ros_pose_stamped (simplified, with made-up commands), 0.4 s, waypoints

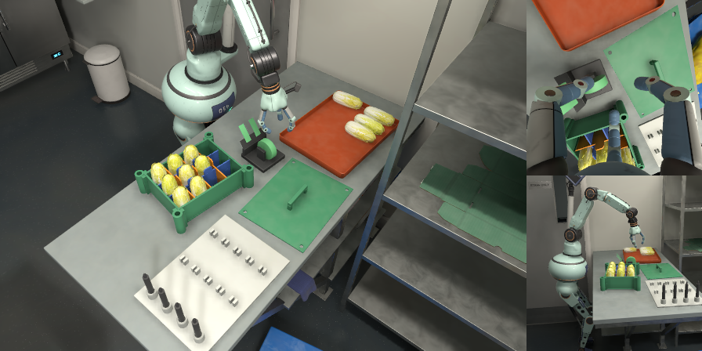R 487 -162 208, 17 11 -98, 55 -83 0, 66, tips 0 -41 147, 35 21 147, -35 20 147. Base. Camera 1125 -1050 1152, -42 53 -74, 78 63 1
pose: {position: {x: 0.4869, y: -0.1625, z: 0.2078}, orientation: {x: -0.952, y: -0.287, z: -0.098, w: 0.028}}
gripper: {position: 0.0658}
thumb: {thumb_x: 0.0000, thumb_y: -0.0414, thumb_z: 0.1468}
index: {index_x: 0.0353, index_y: 0.0208, index_z: 0.1466}
middle: {middle_x: -0.0350, middle_y: 0.0203, middle_z: 0.1468}
base: {forward: 0.0000, left: 0.0000, turn_left: 0.000}

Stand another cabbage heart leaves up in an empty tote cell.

pose: {position: {x: 0.5758, y: -0.0461, z: 0.1944}, orientation: {x: -0.956, y: -0.259, z: -0.121, w: 0.069}}
gripper: {position: 0.0663}
thumb: {thumb_x: 0.0000, thumb_y: -0.0411, thumb_z: 0.1468}
index: {index_x: 0.0355, index_y: 0.0205, index_z: 0.1467}
middle: {middle_x: -0.0349, middle_y: 0.0204, middle_z: 0.1470}
base: {forward: 0.0000, left: -0.0001, turn_left: 0.000}
